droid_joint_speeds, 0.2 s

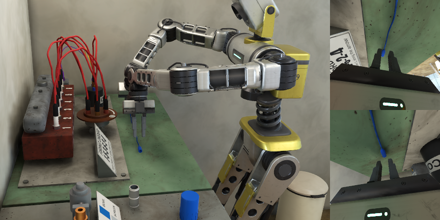R joints 99 32 -124 92 -102 89 -32, 476 -285 47, 3 -56 -83, 100 4 1, 19. L joints 86 4 -100 73 -97 98 -18, 461 38 47, -1 35 -94, -100 -4 0, 20. Torso joints 433. Base. Camera 571 1270 608, -15 -92 -35, -99 14 4

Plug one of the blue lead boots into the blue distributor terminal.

[-0.08, -0.03, -0.02, -0.04, -0.06, -0.06, 0.01, 0.82, -0.06, -0.01, -0.04, -0.04, -0.04, -0.07, -0.01, 0.82, 0.000, 0.000, 0.000, 0.00]
